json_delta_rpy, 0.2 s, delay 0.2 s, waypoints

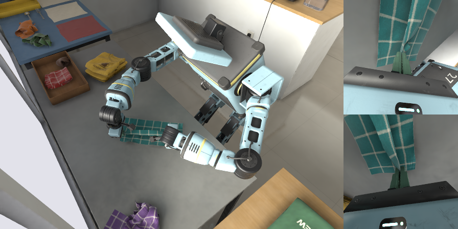R 628 -72 27, -18 -17 -97, 63 74 -25, 2. L 427 93 25, -38 -43 -82, -54 -62 57, 2. Base. Camera 809 620 954, -37 -53 -76, -82 58 0

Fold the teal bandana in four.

{"right": {"position": {"x": 0.5, "y": -0.1, "z": 0.2}, "rotation": {"roll": -0.1, "pitch": -0.4, "yaw": 0.5}, "grip": 0.26}, "left": {"position": {"x": -0.2, "y": 0.8, "z": 0.1}, "rotation": {"roll": 0.2, "pitch": 0.1, "yaw": -0.1}, "grip": 0.27}, "base": {"forward": 0.0, "left": 0.2, "turn_left": 0.0}}
